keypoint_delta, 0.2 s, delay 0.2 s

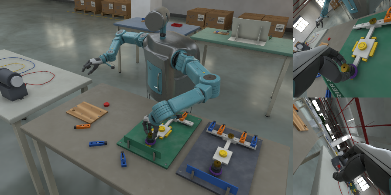R -417 641 1429, -66 71 -26, -43 -63 -64, 29, tips 15 17 124, 15 77 125, 6 44 74. L 35 673 798, 1 100 -1, 50 -1 -87, 30, tips 15 -25 124, 24 -69 125, 6 -70 124. Base. Camera 748, 1 51 86, 100 -2 0

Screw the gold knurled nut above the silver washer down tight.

R500500500498497497502503503t500501500i500500500m500500499 L502500501528499533470499466t500500500i500499500m500499500 B500500500
